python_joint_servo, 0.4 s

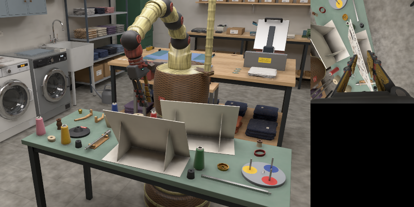R joints -26 51 7 54 11 76 103, 689 374 356, -21 11 -97, 97 16 -19, 34. Torso joints 372. Base. Camera 1533 1287 805, -66 -67 -35, -71 70 1
arm.servo_j([-0.445, 0.892, 0.118, 0.941, 0.197, 1.332, 1.801])
arm.gripper.move(0.034)
torso.move(0.372)
base.move(0.000, 0.000, 0.000)

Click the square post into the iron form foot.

arm.servo_j([-0.601, 0.923, 0.127, 0.913, 0.113, 1.237, 1.919])
